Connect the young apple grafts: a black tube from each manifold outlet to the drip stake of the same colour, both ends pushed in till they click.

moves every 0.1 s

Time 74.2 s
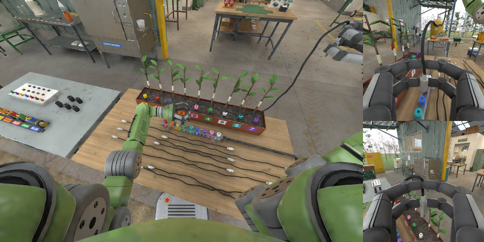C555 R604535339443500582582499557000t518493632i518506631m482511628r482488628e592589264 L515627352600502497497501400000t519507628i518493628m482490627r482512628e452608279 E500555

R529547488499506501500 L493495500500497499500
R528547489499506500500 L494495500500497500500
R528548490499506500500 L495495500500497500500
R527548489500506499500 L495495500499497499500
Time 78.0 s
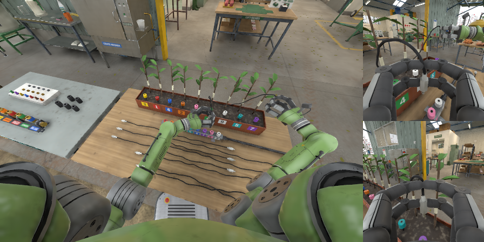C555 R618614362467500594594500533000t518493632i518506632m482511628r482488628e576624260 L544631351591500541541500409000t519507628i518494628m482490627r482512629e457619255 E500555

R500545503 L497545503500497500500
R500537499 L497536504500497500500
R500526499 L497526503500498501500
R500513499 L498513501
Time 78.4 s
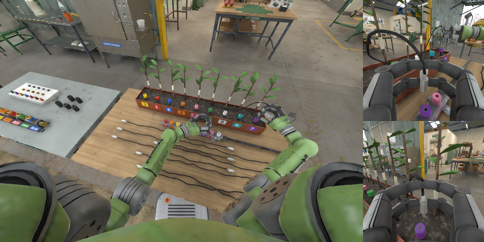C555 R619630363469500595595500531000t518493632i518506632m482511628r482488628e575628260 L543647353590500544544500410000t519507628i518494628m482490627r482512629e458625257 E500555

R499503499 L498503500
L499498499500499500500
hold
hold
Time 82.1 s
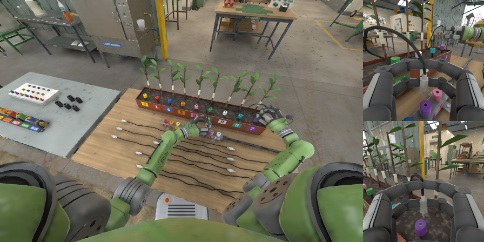C555 R618633363469498595595500531000t518493632i518506632m482511628r482488628e575629260 L543650352589500545545499411000t519507628i518494628m482490627r482512628e458626257 E500555

R494511497503500503500 L498513495498500497500
R496510498503500502500 L498513496
R498509499 L499511498
R499508499 L499508499
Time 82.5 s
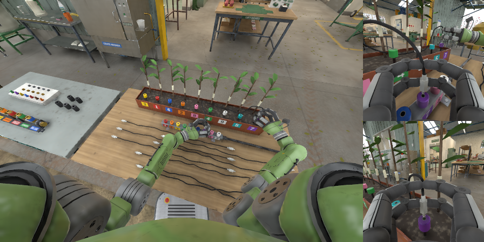C555 R617638363469494595595502531000t518493632i518506632m482511628r482488628e574630259 L543655351589499545545496411000t519506628i518494628m482490627r482512628e458629257 E500555

R499507499 L499507499
R499507497 L498507499
R500509496 L498509498
R500511497 L498511499
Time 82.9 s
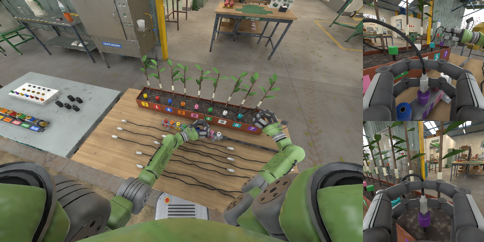C555 R617640363469493595595502531000t518493632i518506632m482511629r482488629e575631260 L543657352589498545545496411000t519506628i518494628m482490627r482512628e458630258 E500555

R500511498m500466469r500535469 L498513499
R499511499 L499512499
hold
hold
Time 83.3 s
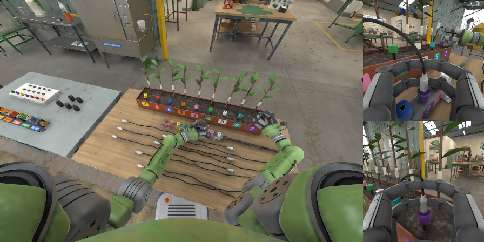C555 R618641363469493595595501531000t518493632i518506632m482511629r482488629e576631261 L543658352589497545545496411000t519506628i518494628m482490627r482512629e459630260 E500555

hold
hold
R500516498 L498516499
R500520498 L497521498
R500519499 L497521498
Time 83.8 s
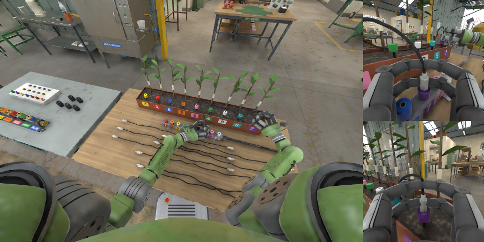C555 R618642363469492595595501531000t518493632i518506632m482511629r482488629e576631261 L543660352589497545545497411000t519506628i518494628m482491628r482513630e459631260 E500555

R499517499r500535468 Lr500464468
hold
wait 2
R499511499 L499510499
R499505500 L500505499
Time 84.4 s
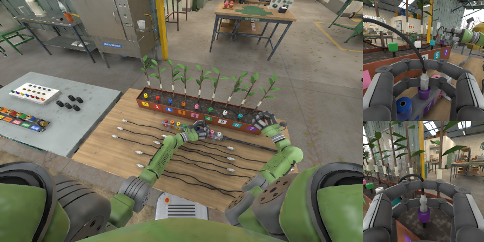C555 R618642363469493595595501531000t518493632i518506632m482511629r482489629e576631261 L543660352589498545545497411000t519506628i518494628m482491628r482513630e460631260 E500555

R499500501498500501500 L500500499
R499495501 L500496499
R499494501 L500495499
hold
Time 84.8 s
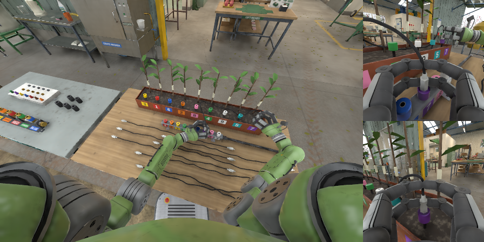C555 R617641362469494595595503531000t518493632i518506632m482511629r482488629e574631259 L542659351589499545545496411000t519506628i518494628m482490628r482512629e458630257 E500555

hold
hold
R499497499t501526475i500464460r500534469 L500498499t499477482i500535468m500533472
R499499498t501519483i500472473m500473480r500527480 L499500499t499484488i500527479m500525481r500472478
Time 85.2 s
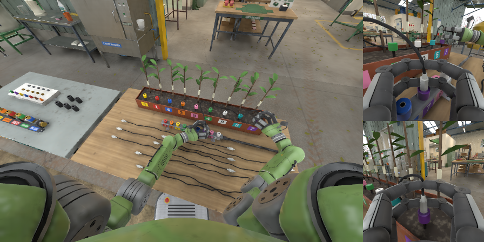C555 R617642361469494595595503531000t518493632i518506632m482511629r482488629e573631258 L542660350589499545545496411000t519506628i518494628m482490627r482512629e458630257 E500555

R499500498t501502493i500493491m500492494r500509494 Lt499500498i500505495m500507496r500490493
Rt500489498i500512498m500507501r500494501 Lt500512502i500488501m500492502r500505500
Rt500487499i500515499m500510501r500491501 L500501499t500513503i500486501m500489503r500508501
Rt500487502i500517502m500510502r500491502 Lt500513503i500484502m500489503r500508501
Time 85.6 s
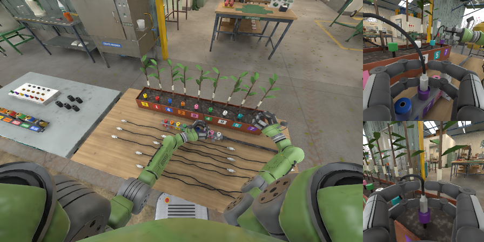C555 R617642362469494595595502531012t518484629i518513629m482516630r482484630e574631259 L542660351589498545545496411013t518516629i518486629m482485629r482516630e458630258 E500555

Rt500495501i500508501m500506501r500494501 Lt500505501i500492501m500493502
Rm500501500r500498500 Li500498500m500498500r500502500
Rt500501500i500499500m500499500 Lt500499500i500501500m500501500
Rt500501500r500501500 Lr500499500
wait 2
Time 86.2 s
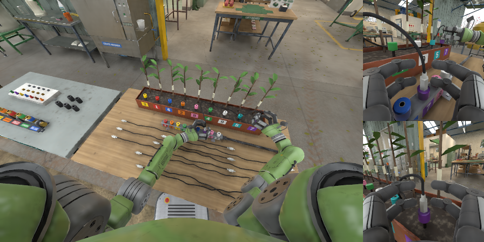C555 R617642362469494595595502531025t518480630i518520630m482520631r482480631e574631259 L542660351589499545545496411025t518521631i518479630m482480631r482521630e458631258 E500555

R504496487 L484494493501504500500
R508491474 L470487486501508499500
R509481466e498501493 L470470482500509499500e490487486
R508470465 L480452483500508500500
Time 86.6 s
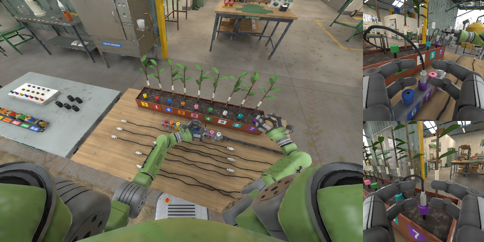C555 R620639353470494595595502531024t518480630i518520630m482520631r482480631e573632255 L534655346593498538538496407025t518520631i518479630m482480631r482520630e455629253 E500555

R507459471501500500500 L490440488500506501500
R506453478500499499500 L497437495500503501500
R506452485497498495500 L497436508501500504500
R507458489493498490500 L492444520502498508500e502488510
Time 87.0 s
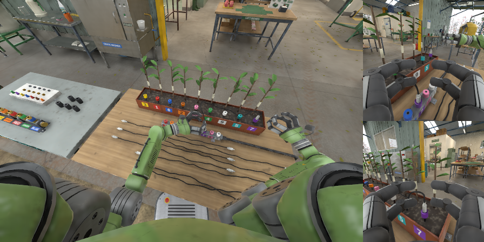C555 R623622344469497595595500531024t518480630i518520630m482520631r482480631e573630253 L532630345594501534534498406025t518520631i518479630m482480631r482520630e454621250 E500555

R509472496491499485500 L483471534504497515500e503494524
R510488501489499482500 L475499545505496521500
R510500504488498482500 L469520547504497524500
R510506505487498482500 L464530543503499525500
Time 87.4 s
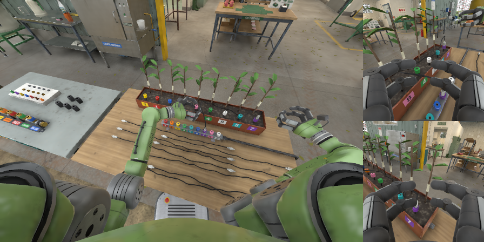C555 R628615343468518593592483535024t518480630i518520630m482520631r482480631e579624255 L523626362589524538536513408025t518520631i518479630m482480631r482520630e455617262 E500555

R509511503487498481500 L458533537503499525500
R509512500486498481500 L453529532503500524500
R509514498486498482500 L448524526504501524500
R509515497486498483500 L444520522504501524500
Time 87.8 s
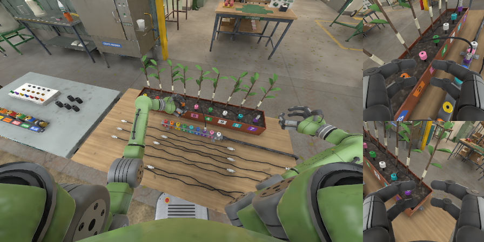C555 R632621344474544586584467542024t518480630i518520630m482520631r482480631e583621258 L503640376577551539528528408025t518520631i518479630m482480631r482520630e453614275 E500555

R509516495485498483500 L441515517504502524500
R509516493485498483500 L439512513504502524500
R509515492484498483500 L438511509503503524500
R509514491484497484500 L438514507500503523500
